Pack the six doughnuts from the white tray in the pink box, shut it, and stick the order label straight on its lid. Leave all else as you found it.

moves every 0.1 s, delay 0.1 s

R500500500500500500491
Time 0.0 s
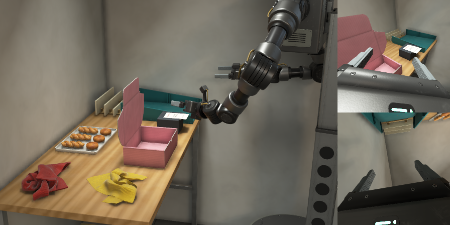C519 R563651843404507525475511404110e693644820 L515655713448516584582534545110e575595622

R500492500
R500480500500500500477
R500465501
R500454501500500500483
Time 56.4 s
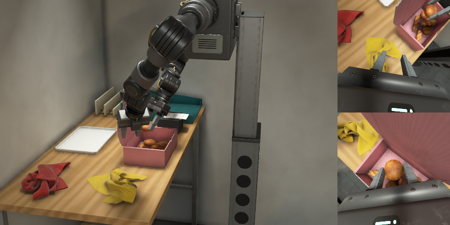C519 R473679702452580465439499579051e504634799 L463661643482584552595500533041e501558570

R486508460499497500500
R491510473
R495507488499498500500
R498503497
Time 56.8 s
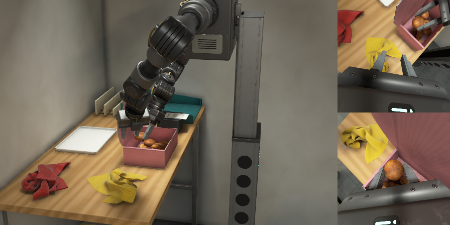C519 R468683690454580463437499577051e503633787 L463661642482584552595500533041e501558570

hold
R501500501
hold
R500507500
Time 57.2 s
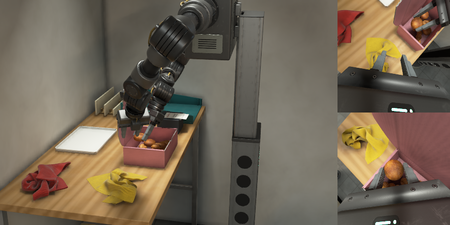C519 R468683690454580462436500577051e503633788 L463661643482584552595500533041e501558570

R500519500
R501532501500500501500
R501542501
R500542501e506503491
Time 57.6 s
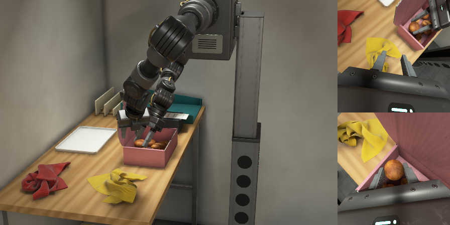C519 R468695690453580462436499577050e502633786 L463661643482584552595500533041e501558570

R500533500
R501522500499500500500
R501514501
R500509501500500500510
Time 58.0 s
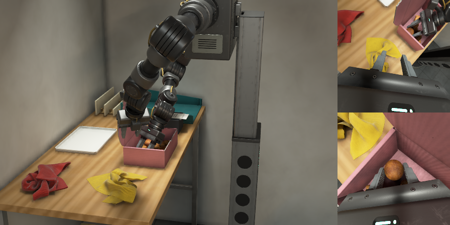C519 R468705690453579461436500577050e504634783 L463661642482584552595500533041e501558570

hold
R500501500
hold
R501494500
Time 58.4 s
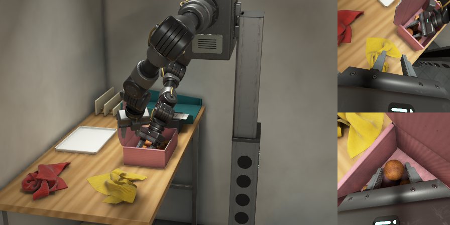C519 R468707690453580462436500577060e505634783 L463661643482584552595500533041e501558570

R500483500
R500471500
R500461501
R500456501
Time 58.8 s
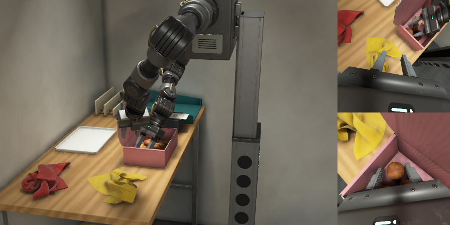C519 R468696690453580462436500577060e502633786 L463661643482584552595500532041e501558570

R499456500
R499467500
R500484500
hold
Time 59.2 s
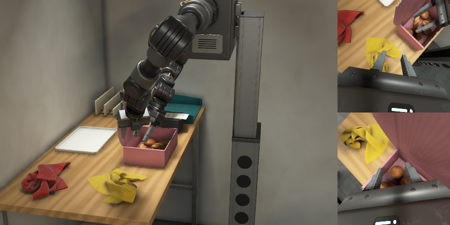C519 R468683690453580462436500577060e501633788 L463661643482584552595500532041e501558570

R500500500
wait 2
B494500501
B483500502
B470500503
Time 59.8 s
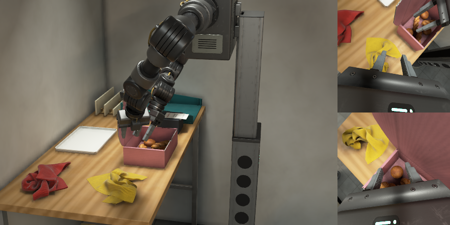C519 R469683690453580462436500577060e504633787 L464661642482584552595500533041e505558569

B459500504
B450500505
B442500506
B437500506
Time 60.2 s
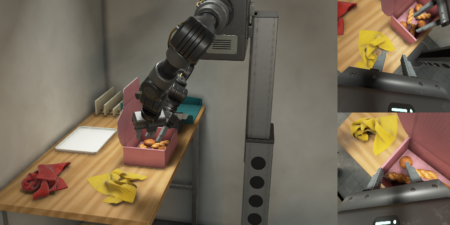C519 R488683685454580461435500576060e524633783 L484661637482584551594500534041e527558564

B435499507
B435499507
B437500505
B442500503
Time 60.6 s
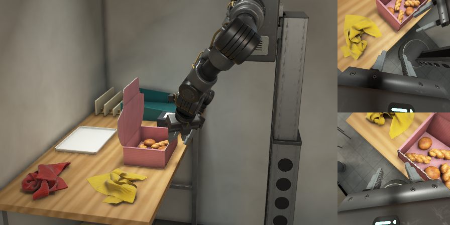C519 R516683678454580460434500575060e550633776 L513661630480584551593500536041e557558558

B450500505
B459500505
B470500503
B482500502
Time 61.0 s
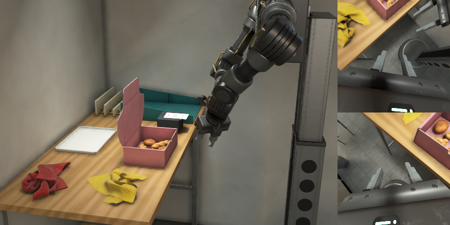C519 R538682673454579460433499574060e567633773 L535661626480584551593501537041e577558555

hold
hold
L497501501
hold
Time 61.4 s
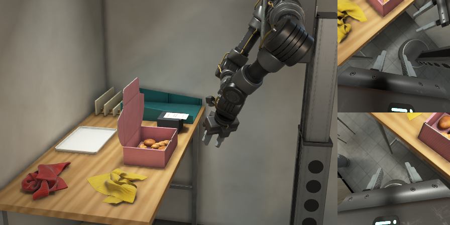C519 R540683673455580460433500574060e568633772 L537661625480584551593500537041e579558554

hold
hold
hold
hold
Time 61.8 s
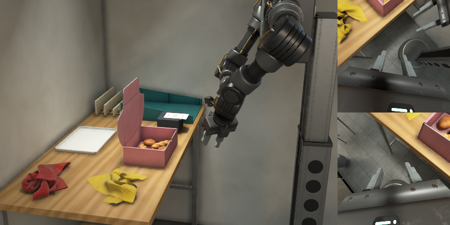C519 R540683673455580460433499574060e569633772 L537661625480584551593500537041e579558555

hold
hold
R498493503499498504500 L491502503504500501500
R495486509498496509500 L482504506509500501500
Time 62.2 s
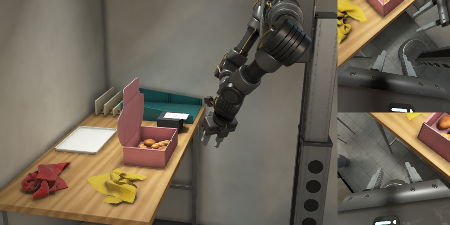C519 R540683673455579459433500574060e567632773 L537661625480584551593500537041e578559555

R487483522497495513500 L472507508514501501500
R480484534496494514496 L466508510517501501500
R475486542496494513500e467466540 L464508511519500501500
R473487546497494512492e477470543 L464506511519500501497
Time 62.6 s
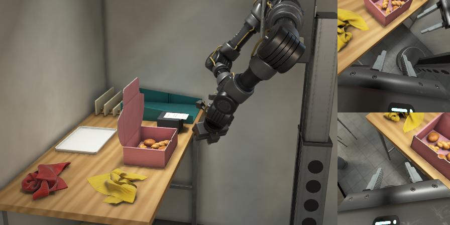C519 R534676683445568452428490569059e553619786 L525664629479571567593494535041e572568557

R472487545498494509500e485473544 L463505511519501502500
R471486543499494507495e489472544 L461504512518502501500
R469486541501494504500e489467543 L455505514517504500500
R467486540503493501496 L450504515514506500500
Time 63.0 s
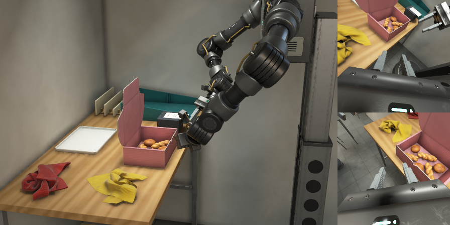C519 R523670701441560446424483563048e547607804 L509666634480551584594486531038e562581564

R465485538504493498500 L449502516510508499500
R464484537505493496495 L449499517505509499497
R465483536506493494500 L451496519501511499500
R465482536507493493496 L453493520497512499500
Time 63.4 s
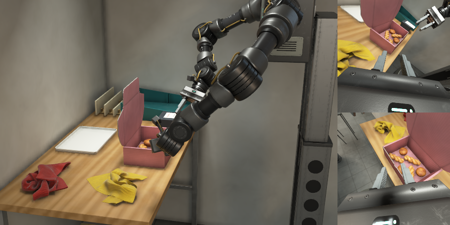C519 R508664716449565444418481554039e542589816 L489667640492539592597481517038e543590580

R465482535508493493500e485449510 L455488522493513499500
R465482535509493492500 L458484523490514500500
R465482536510493491500 L463481524487513501500
R466482536511493491500 L469480523485512502500
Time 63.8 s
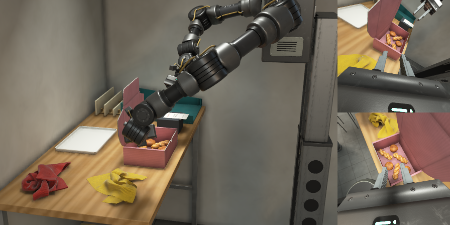C519 R494657731461576448411485544035e537570819 L471661649509548587598481500035e522583601

R466481536512493490500 L474480522484511503500
R468482537513494490500 L478481521483509505500
R469483536514494490500 L480483519483507506500
R472485535515494490500 L482484517483506506500
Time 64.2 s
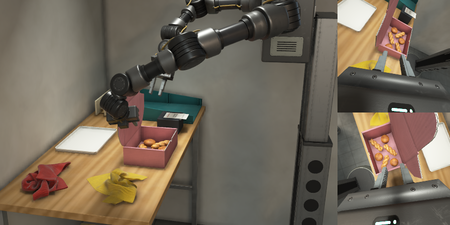C519 R480650746477588459406491533035e532556813 L460653658517567573598485490035e511570615

R476489530516494490500 L484487516483506506500
R482493526515495491500 L486488515483505507500
R489498517513496493500 L487490514483505508500
R495503509510497495500 L489491511483505508500
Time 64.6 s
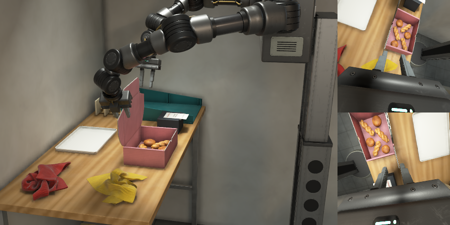C519 R471646758492597476403498525035e527549798 L454648665515583554599492485035e506559625

R499506503506498497500 L491494509483505508500
R500507501502499499500 L492497506483504508500e494485523
R500505500 L495500503486504506500e496493520
L498502502490503504500e498498514
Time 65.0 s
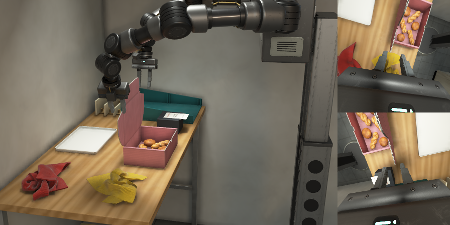C519 R470648759496598483403500523035e526550793 L450646668508595532598499480035e504553634

L499505500495502502500
L500507501
hold
L501502500
